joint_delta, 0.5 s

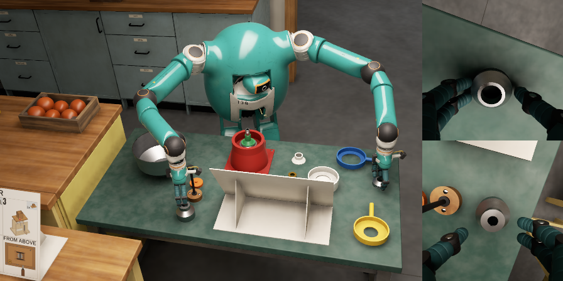R joints 88 65 -65 70 88 -86 30, 599 -346 846, 0 0 -100, 100 -8 0, 64, tips 0 -41 145, 12 40 146, -12 40 146. L joints 81 67 -71 64 -89 74 9, 578 423 764, -1 1 -100, 100 -9 -1, 55, tips 0 37 146, 12 -35 147, -12 -35 147. Torso joints 424. Base. Camera 1942 -259 2101, -80 3 -60, 10 99 -9

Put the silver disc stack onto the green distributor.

R500499500499500500500501t500500500i500500500m500500500 L494492499490497491496477t500471491i500523494m500523494 B500500500
